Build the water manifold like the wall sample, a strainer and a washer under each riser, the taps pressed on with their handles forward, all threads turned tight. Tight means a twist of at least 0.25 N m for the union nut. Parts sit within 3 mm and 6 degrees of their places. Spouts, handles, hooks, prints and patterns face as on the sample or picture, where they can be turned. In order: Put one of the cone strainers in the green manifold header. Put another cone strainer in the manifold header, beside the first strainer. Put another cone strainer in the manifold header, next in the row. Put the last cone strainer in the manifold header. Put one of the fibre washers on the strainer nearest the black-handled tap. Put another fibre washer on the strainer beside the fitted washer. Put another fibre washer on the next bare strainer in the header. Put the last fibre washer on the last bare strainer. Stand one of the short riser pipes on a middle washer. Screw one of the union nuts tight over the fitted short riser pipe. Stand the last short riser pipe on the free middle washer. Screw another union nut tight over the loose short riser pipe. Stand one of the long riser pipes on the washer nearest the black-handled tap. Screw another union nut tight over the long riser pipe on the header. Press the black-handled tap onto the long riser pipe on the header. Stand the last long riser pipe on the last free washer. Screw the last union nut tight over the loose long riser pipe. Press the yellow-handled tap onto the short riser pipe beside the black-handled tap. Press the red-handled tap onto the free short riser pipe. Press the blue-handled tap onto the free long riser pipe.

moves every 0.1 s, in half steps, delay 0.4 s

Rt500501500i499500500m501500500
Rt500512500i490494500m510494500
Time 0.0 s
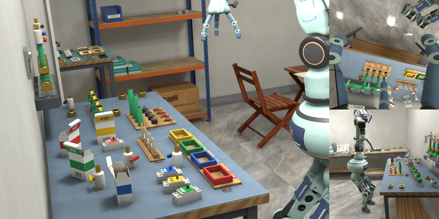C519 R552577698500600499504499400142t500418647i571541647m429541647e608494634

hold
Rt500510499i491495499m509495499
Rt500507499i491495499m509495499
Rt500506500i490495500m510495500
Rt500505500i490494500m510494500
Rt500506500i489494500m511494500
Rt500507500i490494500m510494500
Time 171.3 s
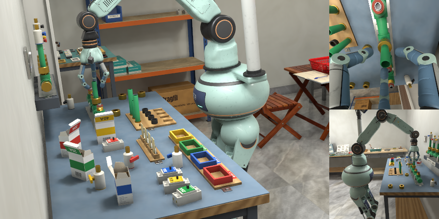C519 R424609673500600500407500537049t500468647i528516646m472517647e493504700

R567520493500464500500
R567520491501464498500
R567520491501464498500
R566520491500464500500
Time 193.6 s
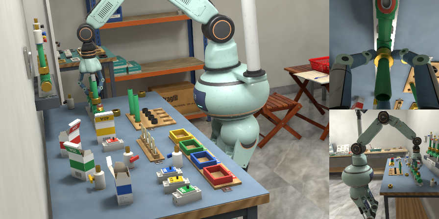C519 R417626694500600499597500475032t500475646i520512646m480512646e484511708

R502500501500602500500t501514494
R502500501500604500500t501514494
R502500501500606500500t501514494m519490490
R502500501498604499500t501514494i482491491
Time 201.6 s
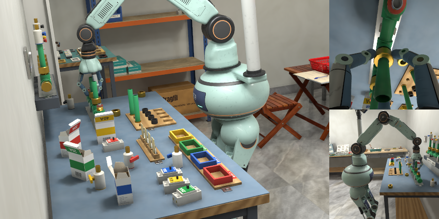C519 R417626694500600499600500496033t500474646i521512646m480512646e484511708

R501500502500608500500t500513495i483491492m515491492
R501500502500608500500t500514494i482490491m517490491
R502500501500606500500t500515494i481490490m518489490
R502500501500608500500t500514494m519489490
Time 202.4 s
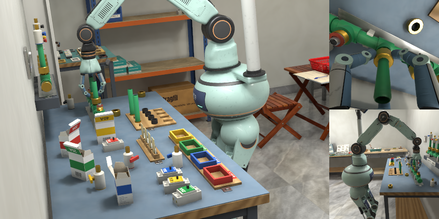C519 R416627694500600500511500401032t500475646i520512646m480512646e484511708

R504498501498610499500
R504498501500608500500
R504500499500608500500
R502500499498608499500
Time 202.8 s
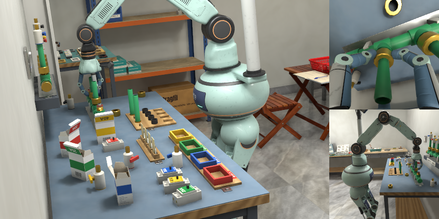C519 R416627694500600501436500423032t500475646i520512646m480513646e484511707

R502498499498610499500
R502498499500608500500
R502500499500606500500
R502498499500606500500
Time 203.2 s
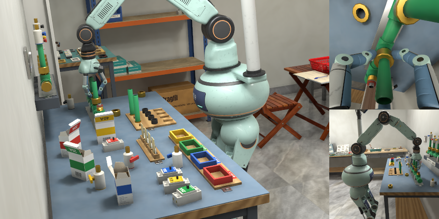C519 R416627694500600501400500495032t500475646i520513646m480513646e484511708

R502498499498608499500
R502500499498606501500
R502498499500608500500
R502498499500608500500
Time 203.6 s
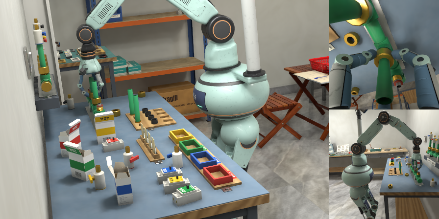C519 R416627694500600500428500570032t500475646i520513646m480513646e484511708

R501500498500610500500t500513495i480491491m517487490
R501498498500608500500
R501498498499604502500
R501500498499594502500
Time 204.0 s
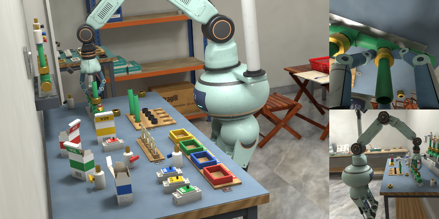C519 R417627695500600500501500600032t500475646i521512646m481513646e484511708

R501498498500576500500
R500498500500544500500
hold
Rt500509497i485494494m512492494
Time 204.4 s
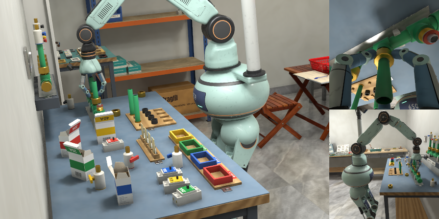C519 R417627694500600500574500568032t500475646i521512646m480512646e484511708

Ri485495494
hold
hold
Rt500505498i492497497m507496497
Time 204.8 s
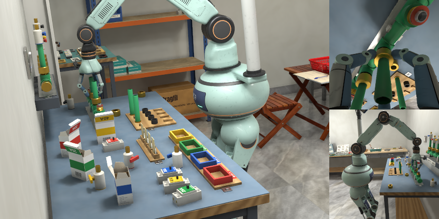C519 R417627694500600500593500537032t500475646i520512646m480512646e484511708

R501500498500492500500t500499500i500499500m501500500
R501500498500466500500t500498500i502501500m498501500
R500500500500436500500t500496500i503502500m497502500
R500500500500414500500t500496500i503501500m497502500
R500500500501400498500t500498500
R500500500501394498500i503501500m498501500
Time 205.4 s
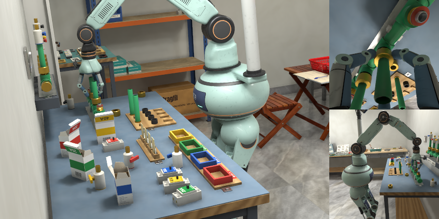C519 R417627694500600500592500539035t500474646i521513647m479513646e484511708

R500500500500392500500m498501500
R500500500500392500500m498501500
R500500500500392500500i501500500
R500500500500394500500
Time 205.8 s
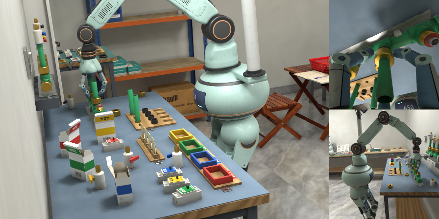C519 R417627694500600500553500585042t500469646i524515647m476515646e484511708

R500500500500394500500m499500500
R500500500500396500500
R500500500501394498500
R500500500501392498500
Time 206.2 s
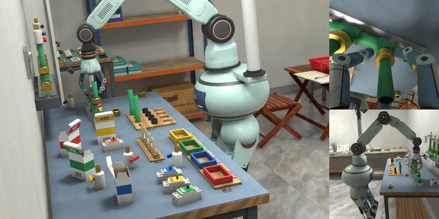C519 R417627694500600500475500597045t500469646i527516647m474516646e484511708

R500500500500394500500
R500500500500392500500
R500500500500392500500
R500500500500396500500
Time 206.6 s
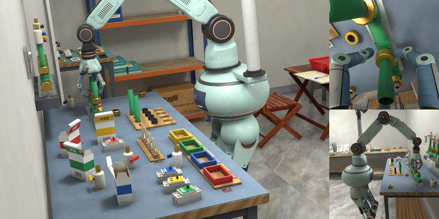C519 R417627694500600500412500548046t500469646i527516647m473516646e484511708

R500500500500392500500
R500500500502394501500
R500500500502392501500
R500500500500392500500
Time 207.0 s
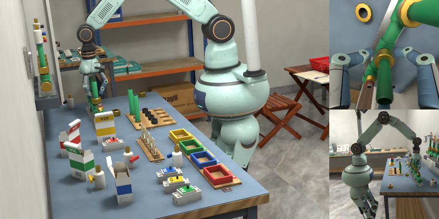C519 R417627694500600500405500469046t500470646i527516647m473516646e484511708

R500500500500392500500
R500500500500394500500
R500500500502392499500
R500500500502392501500
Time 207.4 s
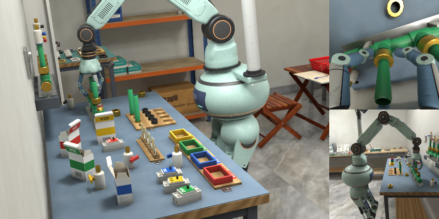C519 R417627694500600500457500410046t500469646i527516647m473516646e484511707

R500500500500392500500
R500500500500392500500
R500500500500396500500
R500500500500408500500
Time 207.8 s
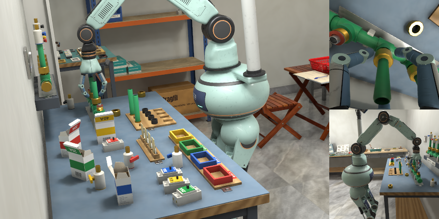C519 R417627694500600500536500407046t500470646i527516647m473516646e484511708

R499500502500424500500
R500500500500456500500
R500500500
hold
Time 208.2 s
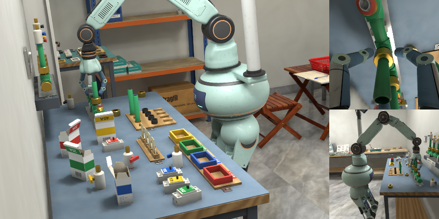C519 R417627694500600500592500462046t500470646i527516647m473516646e484511708

hold
Rt500505500i495497500m504498500
hold
Rt500505500i495497500m504498500
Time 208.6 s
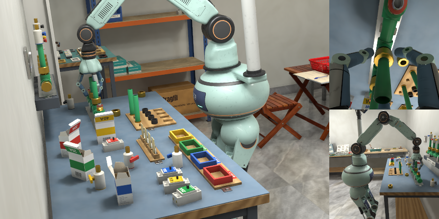C519 R417627694500600499600500498046t500470646i527516647m473516646e484511708

Rt500499500i495497500m504497500
Rt500499500i499499500
Rm501499500
Rt500508498i491495496m507496497
Rt500512496i485492493m512493494
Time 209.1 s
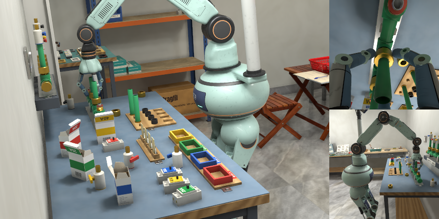C519 R417627694500600499600500497038t500473647i523513647m477514646e484511708

R500500500500516500500t500512496i484491493m513493494
R500500500500546500500i486491493
R500500500500576500500
R500500500500596500500
R500500500500604500500t500511496i484492493m513491494
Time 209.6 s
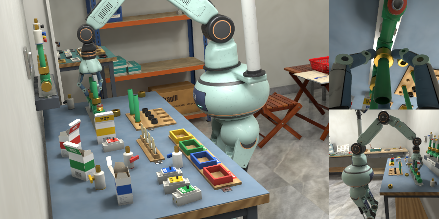C519 R417627694500600499600500495034t500474647i521512647m479512646e484511708

R500500500500608500500t500513495i482492492m515490493
R500500500500606500500t500515494i480491491m516489492
R502500501500606500500i480490490m517488491
R502500501498606499500
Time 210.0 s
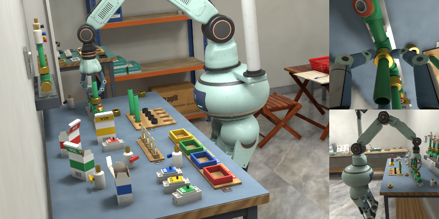C519 R417627694499600500579500439033t500474646i521511646m480513646e484511708

R502500501498606499500
R502500501500608500500
R502500501500608500500
R502498501500608500500
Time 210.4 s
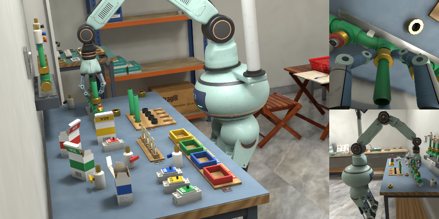C519 R417627694499600500511500401032t500475646i520512646m479512646e484511707

R502498501498606499500
R502500501498608499500
R502500501500608500500
R504498501500608500500
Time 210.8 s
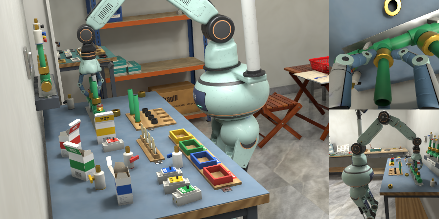C519 R416627694500600501435500424032t500475646i520512646m479512646e484511707

R504498501500606500500i481490490m519488490
R504500501500610500500
R502500499499606502500
R502500499499608502500
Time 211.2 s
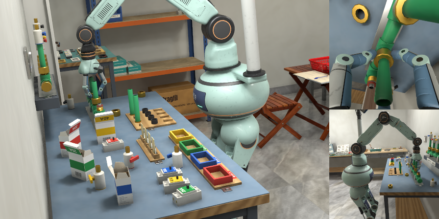C519 R416627694500600501400500495032t500475646i520512646m479513646e484511707

R502498499498606499500
R502498499498608499500
R502500499500608500500
R502500499500608500500
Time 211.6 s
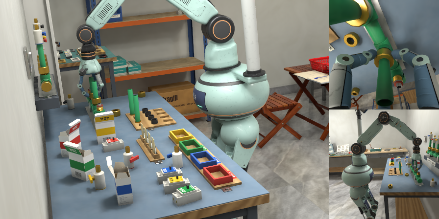C519 R416627694500600501429500570032t500476646i520513647m479513646e484511707

R502498499500610500500
R502498499499610502500
R502500499499606502500i479491490m517487491
R502498499500598500500
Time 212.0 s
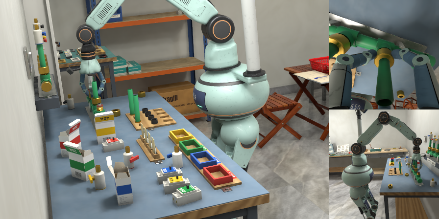C519 R416627694500600500501500600032t500476646i521512647m480513646e484512708

R502498499500588500500
R501500498500560500500
R501498498500528500500
hold
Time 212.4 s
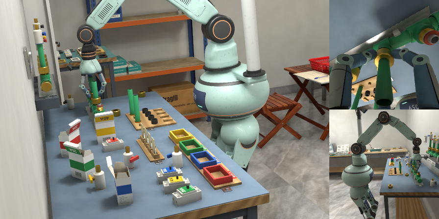C519 R417627694500600500574500567032t500475646i521512647m480513646e484511708

hold
R502498499500496500500t500511496i483494493m513491494
R502498499500490500500t500504499i494498498m505497498
R501500498500464500500t500499500i501500500m499501500
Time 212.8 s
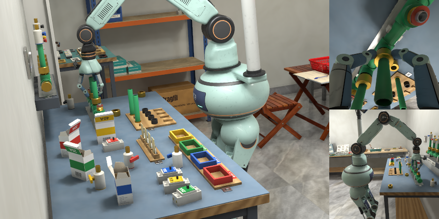C519 R417627694500600500593500536032t500475646i521512647m480513646e484511708

R501500498500436500500t500497500i503501500m498502500
R501500498500412500500t500495500i504502500m496503500
R500500500500398500500t500495499i505502499m495502500
R500500500500392500500t500498499
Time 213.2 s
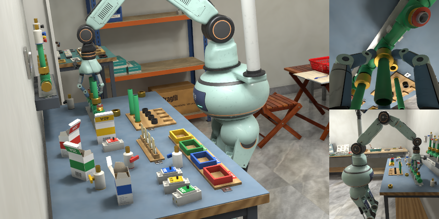C519 R417627694500600500591500542034t500474647i521513647m479513646e484511708

R500500500501394498500i502501500
R500500500501392498500t500500501
R500500500500390500500
R499500502500394500500
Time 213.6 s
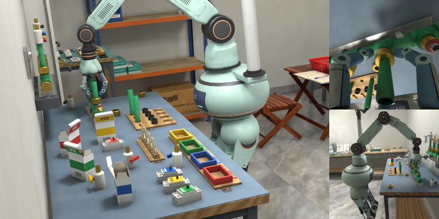C519 R417627694500600500543500590045t500469646i526515647m475515646e484511708

R499500502500392500500
R500500500500392500500
R500500500500392500500
R500500500501394498500
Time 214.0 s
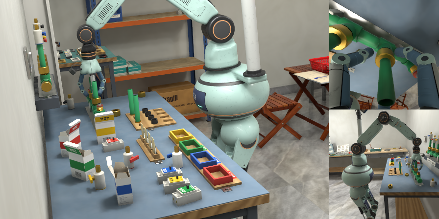C519 R417627694500600500463500593047t500469647i527516647m473515646e484511707

R500500500501392498500
R500500500500390500500
R500500500500390500500
R500500500500392500500
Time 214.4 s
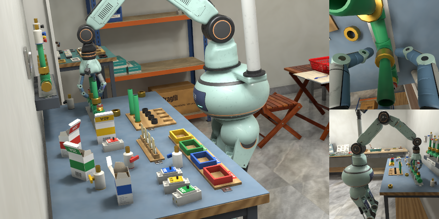C519 R417627694500600500407500537047t500469647i527516647m473515646e484511708

R500500500500392500500
R500500500502390501500
R500500500502394501500
R500500500500394500500
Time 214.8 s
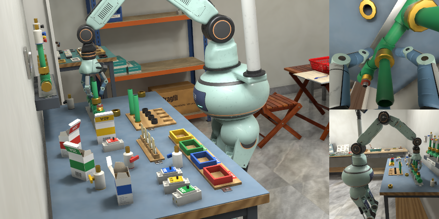C519 R417627694500600500410500457047t500469647i527516647m473515646e484511708

R500500500501396498500
R500500500501406498500
R500500500500424500500
R500500500499456502500
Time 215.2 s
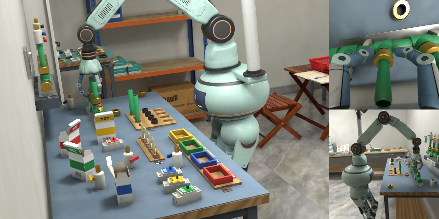C519 R417627694499600500471500404047t500469647i527516647m473515646e484511707

hold
hold
hold
Rt500506500i495497500m504498501
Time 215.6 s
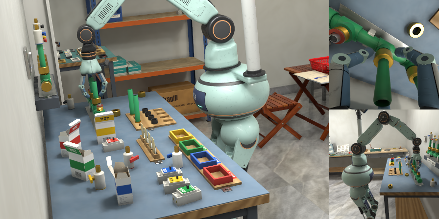C519 R417627694500600500534500406047t500469647i527516647m473515646e484511708

hold
Rt500506500i495497500m504498500
Rt500502500i495497500m505497500
Ri495497500m505497500
Ri498499499m501499499
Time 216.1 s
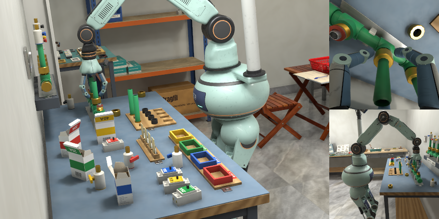C519 R417627694499600500536500407042t500472647i525515647m475515647e484511708

Rt500514494i485492492m515491492
Rt500526487i472484482m529483482
Rt500534481i464479472m538478472
Rt500530484i467481476m535480475
R501498498500514500500t500524488i473484483m528484482
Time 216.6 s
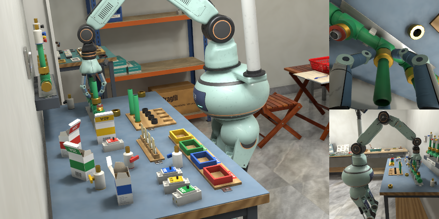C519 R417627694499600500536500407035t500474648i521512647m478513648e484511708

R501498498500540500500t500523489i474485484m527484483
R500498500500566500500t500525488i472484482m528482482
R500498500500584500500t500524489i473485483m527483483
R500498500500590500500
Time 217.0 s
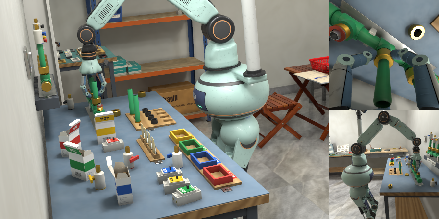C519 R417627694499600500535500406031t500476646i520511646m480513646e484511708

R500498500500592500500t500526487i470483480m530481480
R502498501500594500500t500523488i473485483m527483483
R502498501498594499500t500526486i470483480m530481479
R502498501498594499500t500529484i467481476m533479476
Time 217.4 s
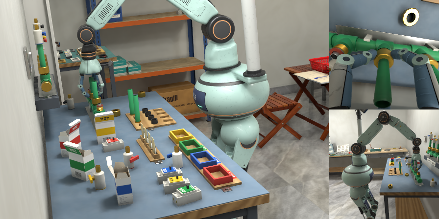C519 R417627694500600500483500401031t500476646i520511646m479513646e484511707

R502498501500594500500t500531482i464479472m536477472
R502498501500588500500
R502498501500574500500
R502498501500560500500
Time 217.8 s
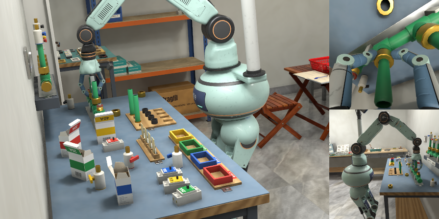C519 R417627694500600500423500436031t500477646i519512646m479513646e484511707

R502498501500544500500
R502498501500534500500
R502498501500532500500
R502498501500532500500
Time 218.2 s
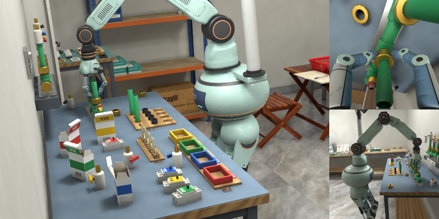C519 R417627694500600500400500492031t500477646i520512646m480513646e484512707

R502498501500532500500
R502498501500532500500
R502498501500532500500
R502498501500534500500
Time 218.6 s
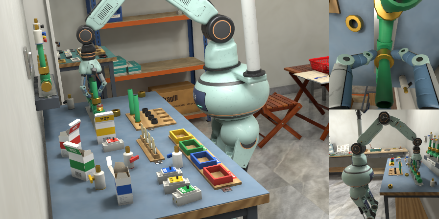C519 R416627694500600501402500519031t500477646i520511646m480514646e484512707

R502498499500534500500i462482473m533474473
R502498499499534502500
R502498499499532502500
R501498498500528500500t500530483i460483472m531472473
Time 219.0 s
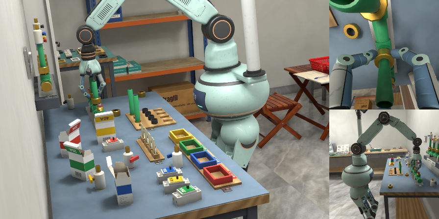C519 R417628694501600501409500542031t500477646i521510646m482514646e484512707

R501498498500520500500
R501498498500514500500i459485472m530470473
R501498498500512500500
R501498498500512500500
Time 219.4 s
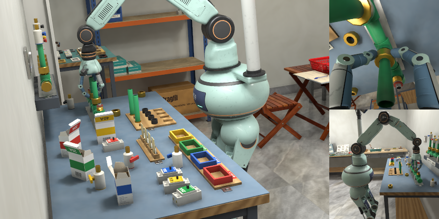C519 R417627694500600500422500562031t500477646i523509646m483516646e484511708

R501498498500512500500i458486471m529469472
R501498498500514500500
R500500500500500500500
Rt501530483i458488471m528468472
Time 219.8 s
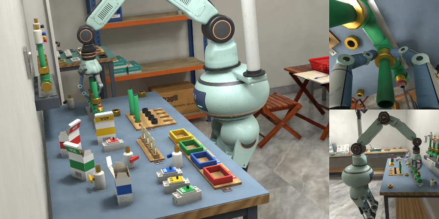C519 R417627694500600500428500570031t500477646i523509646m483516646e484511707

hold
hold
R502500501500502500500t501530483i458488471m528467472
Rt501526486i462489476m529473475
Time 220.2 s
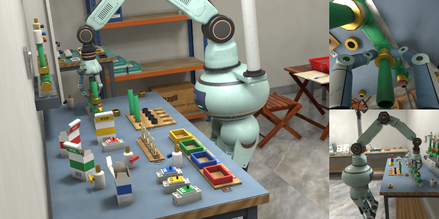C519 R417628694500600500429500571031t500477646i522509646m482515646e484512707

Rt500512495i483494493m512486493
Rt500499500i501500500m499500500
Rt500497500i502501500m498501500
R501500498t500496500i503502500m496502500
Rt500492500i504505500m492502500
Rt500494500i504506500m491501500
Ri502504500m494499500
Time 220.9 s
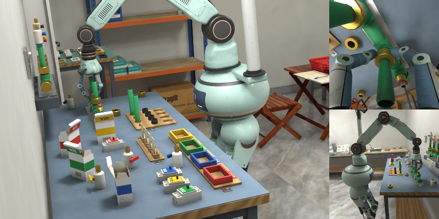C519 R417627694500600500429500571035t500475646i524510647m481516646e484511708

hold
hold
Rm500499500
R500490500
